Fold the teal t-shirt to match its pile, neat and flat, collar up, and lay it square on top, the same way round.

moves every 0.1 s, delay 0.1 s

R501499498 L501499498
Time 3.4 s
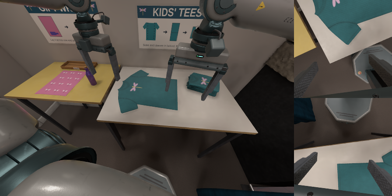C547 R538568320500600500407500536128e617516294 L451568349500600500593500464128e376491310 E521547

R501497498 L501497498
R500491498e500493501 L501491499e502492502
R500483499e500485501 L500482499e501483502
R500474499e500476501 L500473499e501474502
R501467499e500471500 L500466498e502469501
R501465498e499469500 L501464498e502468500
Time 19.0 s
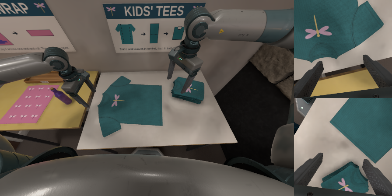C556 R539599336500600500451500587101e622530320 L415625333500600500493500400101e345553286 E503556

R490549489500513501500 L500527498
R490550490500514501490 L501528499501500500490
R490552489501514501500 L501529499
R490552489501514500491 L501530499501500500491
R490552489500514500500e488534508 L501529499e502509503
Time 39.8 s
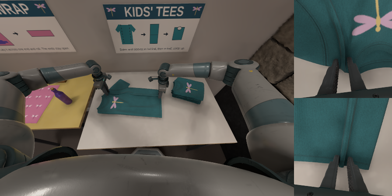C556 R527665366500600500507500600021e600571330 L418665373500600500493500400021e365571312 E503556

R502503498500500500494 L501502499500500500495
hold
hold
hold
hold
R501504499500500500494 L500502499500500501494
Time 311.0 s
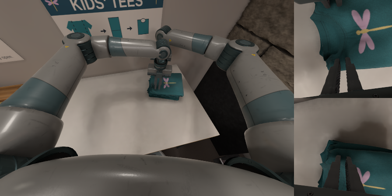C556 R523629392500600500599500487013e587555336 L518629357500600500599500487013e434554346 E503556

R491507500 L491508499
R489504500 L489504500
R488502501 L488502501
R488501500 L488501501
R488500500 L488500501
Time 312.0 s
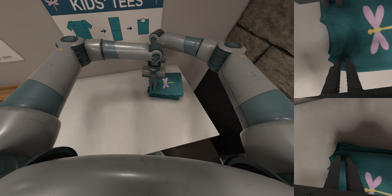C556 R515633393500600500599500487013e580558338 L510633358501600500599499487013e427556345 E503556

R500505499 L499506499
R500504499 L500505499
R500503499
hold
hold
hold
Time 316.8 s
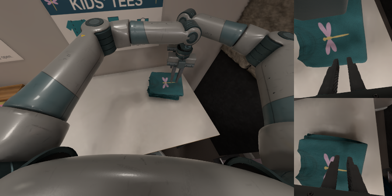C556 R546610388500600500599500487019e607546329 L542611356500600500599500487020e458542345 E503556

hold
R498499499
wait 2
R507507497500500500505e505503498 L508507499500500500504
R516515495500500500508e512506494 L516515499500500500507
R522522493 L522522499
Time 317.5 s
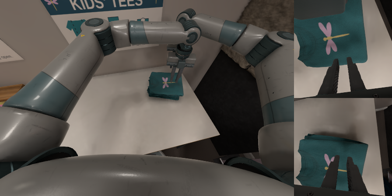C556 R546611388500600500599500487023e607546329 L542611356500600500599500487024e458543345 E503556

R523524493 L522524498
R517523494 L518523499
R512521496 L513521499
R507521497 L507521499
R504521498 L504520499
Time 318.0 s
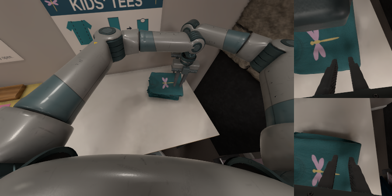C556 R554621386500600500599500487027e613551326 L550621356499600500599501487027e466549343 E503556

R502519498 L502519499
R501517499 L501518498
R500515499 L500515498
R499513499 L499513499
R499511499 L499511499
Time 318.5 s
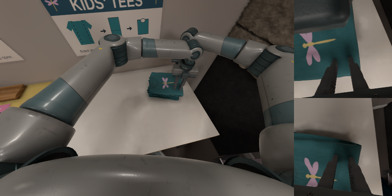C556 R556629386500600500599500487027e614555325 L552629355500600500599500487027e468554343 E503556

R499510499 L499510499
R499509499 L499508499
R499507499 L499507499
R499504499
hold
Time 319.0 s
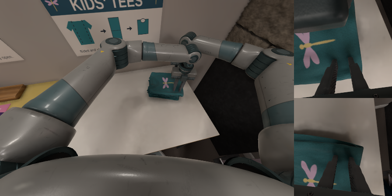C556 R555633386500600500599500487027e614558325 L552633356500600500599500487027e468557343 E503556

hold
hold
R499494499 L499494499e501495500
R499487499 L499488499e500492500
R499480499 L499481499e501486501
R499476499500500500505 L499476499500500500505e500487500
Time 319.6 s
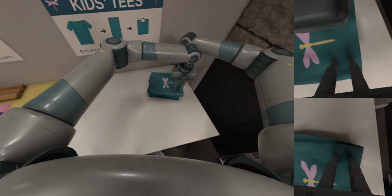C556 R556633386500600500599500487027e614557325 L552633356500600500599500487027e468556343 E503556

R498473498 L498473499e499486501
R498470499500500500516 L497470499500500500513e498485500
R496469499 L495469499e497484502
R495467500500500500516e496489503 L495467500500500500516e496482501
R493465500e494484505 L493465500
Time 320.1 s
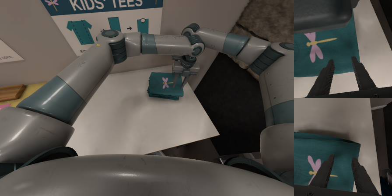C556 R555623386500600500599500487044e615552325 L551623356500600500599500487044e467550343 E503556

R492465499 L493465500
R494472500 L494473500
hold
L498494499
hold
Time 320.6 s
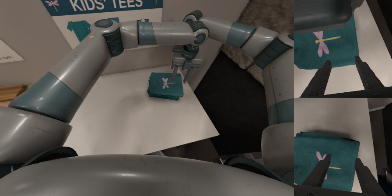C556 R553611387500600500599500487060e613546326 L550611356500600500599500487060e465543344 E503556

hold
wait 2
L498499499
R498498498 L497499499
hold
hold
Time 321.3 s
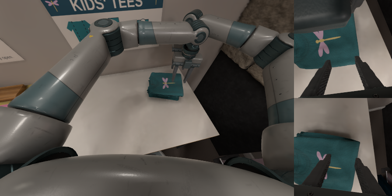C556 R553611387500600500599500487060e613546326 L549611356500600500599500487060e465542344 E503556

R498499499
hold
hold
R493502512500500500507 L491502488500500500513
R486506525500500500514 L484506477500500500524
R481511534 L478511469
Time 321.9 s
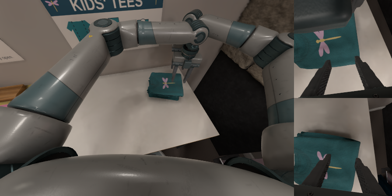C556 R552611387500600500599500487068e612546326 L549611356500600500599500487071e464542344 E503556

R480515535500500499504 L476514469500500499508
R483518531 L479518472
R486520526 L482520475
R488522520 L486522481
R490524515 L488524486
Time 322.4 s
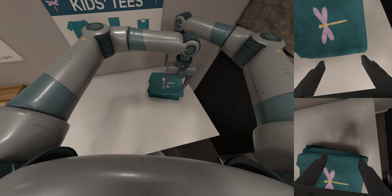C556 R546617400500600499599500487078e598549333 L541617344501600500599499487092e456546345 E503556

R491529510 L490530491
R493534505501500500500 L492534494500500500503
R495536502 L494536497
R496534501 L495534498
R497526499 L497526499
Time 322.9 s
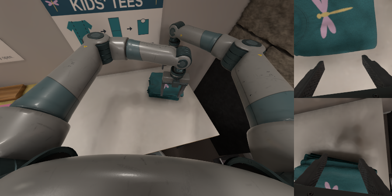C556 R543629405500600499599500487078e591556335 L537629341500600500599500487095e453554346 E503556

R498518498 L498518500e502511499
R498510497 L499510501500500500500e501504500
R499505496 L500506501
R499502496 L500503502
R499500495 L500501503
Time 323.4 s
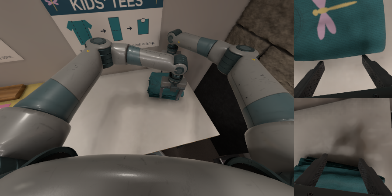C556 R542637405500600500599500487078e591560335 L537636341500600500599500487095e452558345 E503556

R499499494 L500499504
R499499493 L500499504
R499499492 L500499505
R498499492 L500499505500500500497
R498499491 L500499506500500500496
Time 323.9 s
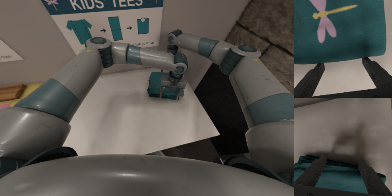C556 R542637403500600500599500487078e592560334 L537637343500600500599500487095e453557345 E503556

R498499491 L500499506
L500499504500500500503
R499499495
L499499501
hold
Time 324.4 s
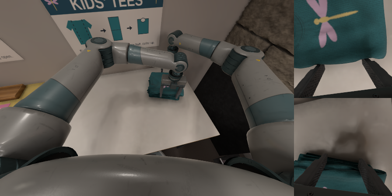C556 R542636401500600500599500487078e595560334 L537637345500600500599500487094e453557345 E503556

hold
hold
hold
hold
hold
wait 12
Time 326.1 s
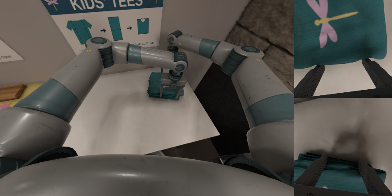C556 R542637400500600500599500487078e595560334 L537636345500600500599500487094e453557345 E503556

hold
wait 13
R500499503 L499500495
R500498507 L498499491
R501497509 L498498489
R500494509500500500505 L498495489500500500504
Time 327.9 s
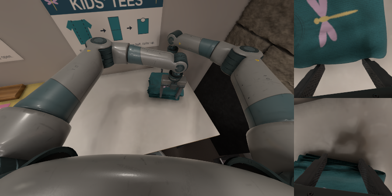C556 R542637402500600500599500487078e594560334 L537637344500600500599500487094e453557345 E503556

R500488506 L498488491
R500480505501500500506 L499480493500500500507
R500470503 L499470495
R500462502501500500508 L499463496500500500506
R499459500 L498460497
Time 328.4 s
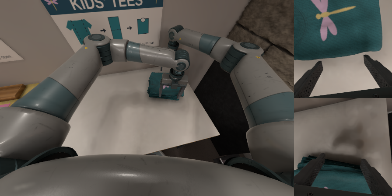C556 R542630404500600500599500487098e592557335 L537630341500600500599500487110e452555346 E503556

R498459499500500500508 L497460498500500500505
R497460498e495488502 L495460501e495475501
R496460497500500500511 L493460502500500500506
R494459496e493475502 L491459503e495483500
R493459495500500499511 L490459504500500500507e491475499
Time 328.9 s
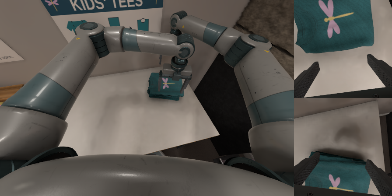C556 R541615404500600500599500487116e592551335 L535615342500600500599500487121e451546346 E503556

R492457495 L489458505e489475499
R491458493 L488459507
R493468494 L491469505
L494483502
hold
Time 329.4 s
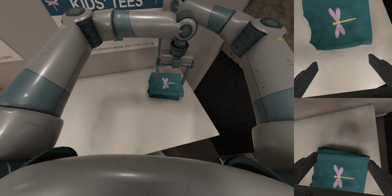C556 R539599403500600501599500487127e591540335 L532600344500600500599500487128e447536346 E503556

hold
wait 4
R500499499
hold
hold
hold
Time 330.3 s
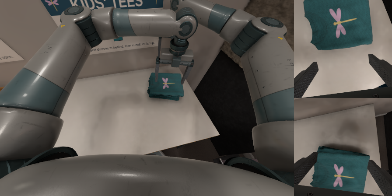C556 R539599403500600500599500487127e591539335 L531599344500600500599500487128e447535345 E503556

R508496488 L491497496
R516493477 L481495493
R526489465 L470492490
R532487458 L464490487
R536485452 L458489485
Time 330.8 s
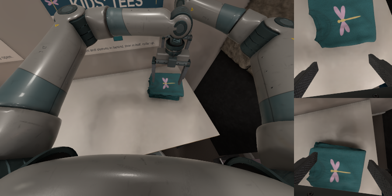C556 R544597396500600501599500487127e598538332 L525598342500600500599500487128e442534345 E503556

R540485447 L455489484
R543484443 L451489483
R545483440 L449488483
R546482439 L448488482
R546482439 L448487482
